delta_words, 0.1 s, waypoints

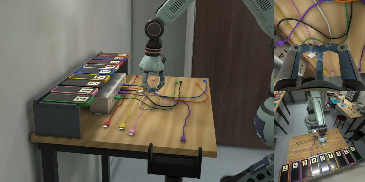R 54 418 1276, -5 100 0, 45 2 -89, 0, tips 0 -7 132, 7 3 132, -5 4 133. Base. Camera 474, 0 31 95, 100 -1 0

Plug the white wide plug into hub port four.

R left 30 down 10 away 30 cw 1 open 12t500516487i479489481m521487478 B501500500
